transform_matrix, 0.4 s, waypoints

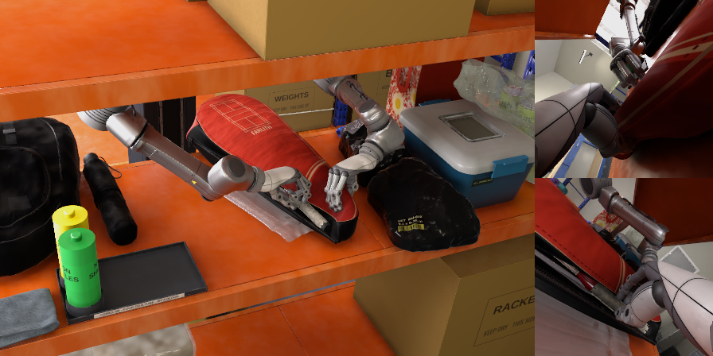R 697 -176 54, 31 41 -86, 20 86 48, 13, tips 16 37 134, 25 65 135, 7 67 136, -11 43 71. L 783 -120 64, 21 -45 -87, 20 89 -41, 22, tips 14 -21 134, 24 -59 134, 6 -59 139, -11 -66 131. Base. Camera 1613 -1273 1064, -57 61 -55, 70 71 5
right matrix: -0.931 0.195 0.309 0.697 0.315 0.857 0.407 -0.176 -0.185 0.477 -0.859 0.054; gripper: 0.013; thumb: 0.016 0.037 0.134; index: 0.025 0.065 0.135; middle: 0.007 0.067 0.136; ring: -0.011 0.043 0.071
left matrix: -0.956 0.202 0.211 0.783 0.089 0.890 -0.448 -0.120 -0.278 -0.410 -0.869 0.064; gripper: 0.022; thumb: 0.014 -0.021 0.134; index: 0.024 -0.059 0.134; middle: 0.006 -0.059 0.139; ring: -0.011 -0.066 0.131
base: 0.000 0.000 0.000

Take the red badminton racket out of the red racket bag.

right matrix: -0.931 0.206 0.300 0.699 0.299 0.903 0.308 -0.166 -0.208 0.376 -0.903 0.046; gripper: 0.053; thumb: 0.012 0.011 0.134; index: 0.026 0.089 0.135; middle: 0.007 0.078 0.135; ring: -0.011 0.043 0.070
left matrix: -0.957 0.197 0.214 0.785 0.084 0.892 -0.444 -0.120 -0.278 -0.407 -0.870 0.067; gripper: 0.008; thumb: 0.016 -0.041 0.130; index: 0.023 -0.056 0.133; middle: 0.006 -0.047 0.133; ring: -0.012 -0.065 0.131
